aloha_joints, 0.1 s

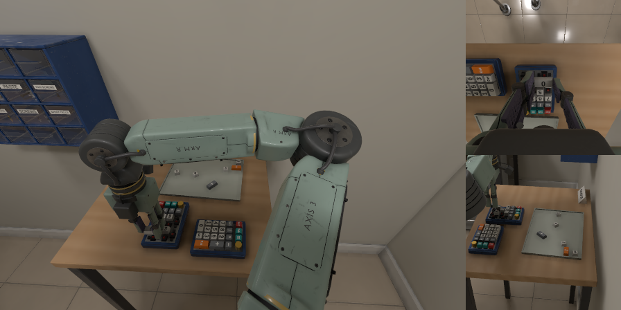R joints 40 108 -76 129 -68 90 100, 533 168 69, 1 -1 -100, 15 99 -1, 34. Torso joints 568. Base. Camera 242 -8 510, 78 -8 -62, -10 -100 0
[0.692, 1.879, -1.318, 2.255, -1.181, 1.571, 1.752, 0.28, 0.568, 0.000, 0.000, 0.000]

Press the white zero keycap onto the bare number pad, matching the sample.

[0.685, 1.873, -1.324, 2.259, -1.186, 1.566, 1.761, 0.25, 0.568, 0.000, 0.000, 0.000]
